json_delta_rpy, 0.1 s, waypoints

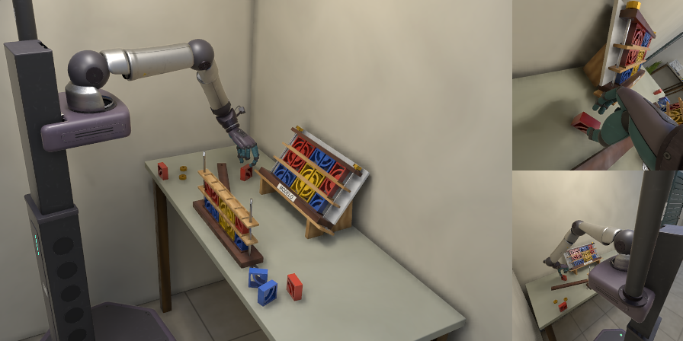R 647 41 74, 1 -4 -100, 36 -93 4, 35, tips 15 22 124, 24 72 125, 6 72 125, -10 40 66, -22 39 60. Base. Camera -373 -1467 960, 51 73 -45, 83 -56 4

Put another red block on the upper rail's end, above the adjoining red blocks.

{"arm": {"position": {"x": -0.5, "y": -0.5, "z": -19.1}, "rotation": {"roll": 0.0, "pitch": -0.1, "yaw": 0.5}, "grip": 0.25, "thumb": {"thumb_x": 0.0, "thumb_y": 6.0, "thumb_z": 0.0}, "index": {"index_x": 0.0, "index_y": -5.0, "index_z": 0.0}, "middle": {"middle_x": 0.0, "middle_y": -5.0, "middle_z": 0.0}, "ring": {"ring_x": -0.1, "ring_y": 0.4, "ring_z": -1.1}, "little": {"little_x": 0.1, "little_y": 0.4, "little_z": -0.9}}, "base": {"forward": -0.1, "left": -0.7, "turn_left": 0.0}}
